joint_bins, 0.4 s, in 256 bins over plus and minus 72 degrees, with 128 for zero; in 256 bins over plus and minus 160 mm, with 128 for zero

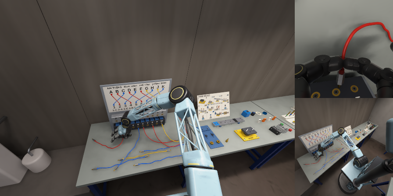R joints 14 71 52 98 -70 37 -25, 721 317 78, 8 25 -96, -7 97 25, 0, tips 0 -12 159, 30 95 176, 0 8 159, -30 95 176. Torso joints 691. Base. Head -9 36. Camera 27 189 1009, 80 -12 -58, -15 -99 0

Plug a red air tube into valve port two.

129 131 129 124 130 130 121 1 128 128 128 128 128 128 128 127 128 128 128 128 128 128 128 128 128 128
